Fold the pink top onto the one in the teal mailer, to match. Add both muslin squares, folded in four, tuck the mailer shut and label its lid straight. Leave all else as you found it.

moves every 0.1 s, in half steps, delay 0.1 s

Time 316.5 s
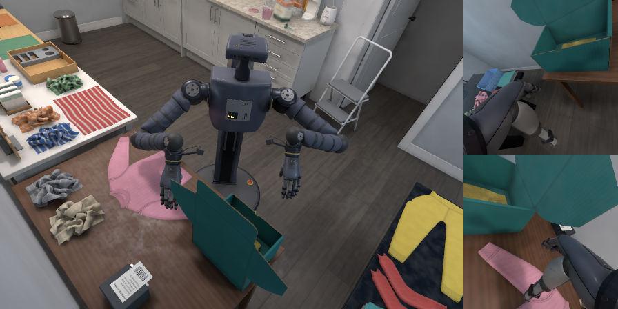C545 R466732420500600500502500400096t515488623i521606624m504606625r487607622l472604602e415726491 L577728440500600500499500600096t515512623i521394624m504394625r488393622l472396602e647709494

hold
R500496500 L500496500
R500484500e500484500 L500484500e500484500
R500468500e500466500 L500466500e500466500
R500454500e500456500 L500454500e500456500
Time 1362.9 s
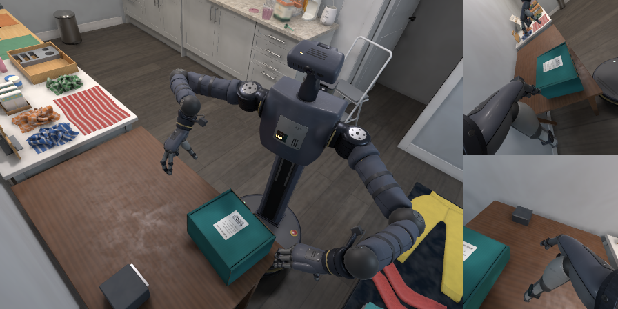C545 R471696430527594481423509437096t515488623i524605624m506606625r490541566l479539560e456668532 L568696338500600501586500450096t515512623i520399626m504394625r488394621l472396602e649670364

hold
hold
hold
hold
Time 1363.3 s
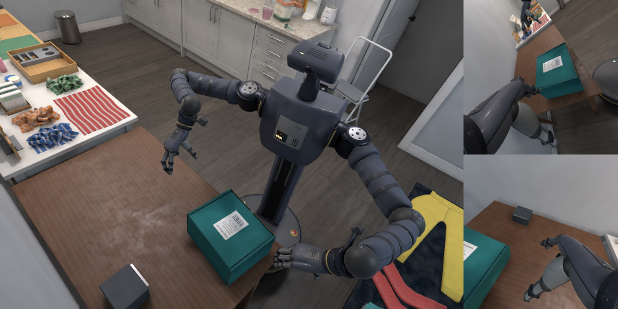C545 R471696431527594481423509437096t515488623i524605624m506606625r490541566l479539560e456668532 L568696338500600501586500450096t515512623i520399626m504394625r488394621l472396602e649670364

hold
hold
hold
hold
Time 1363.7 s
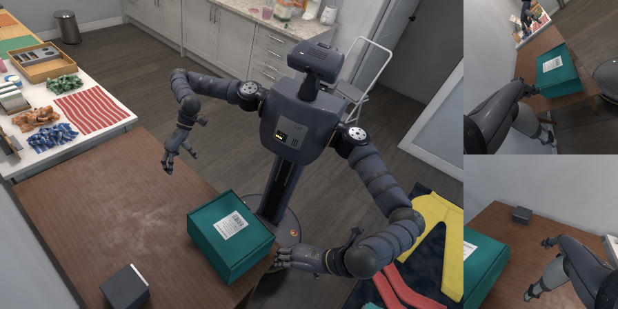C545 R471696431527594481423509437096t515488623i524605624m506606625r490541566l479539560e456668532 L568696338500600501586500450096t515512623i520399626m504394625r488394621l472396602e649670364

hold
hold
hold
hold
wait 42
done
